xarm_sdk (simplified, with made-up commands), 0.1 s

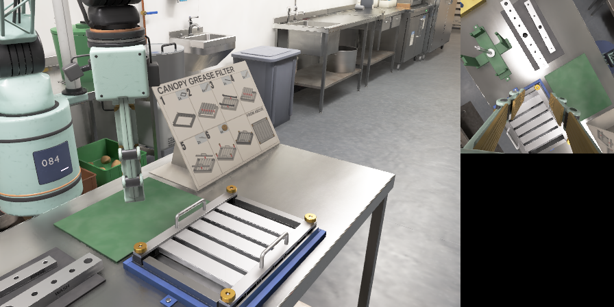R 807 -212 1072, 1 0 -100, -78 62 -1, 70. Base. Camera 1357 -640 1422, -56 73 -41, 79 61 0
arm.set_servo_cartesian([806.6, -211.9, 1072.5, -179.5, 0.2, -128.3])
arm.set_gripper_position(339)
base.move(0.0, 0.0, 0.0)

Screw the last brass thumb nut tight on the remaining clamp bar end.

arm.set_servo_cartesian([806.6, -211.9, 1092.5, -180.2, 0.0, -128.3])
base.move(0.0, 0.1, 0.0)
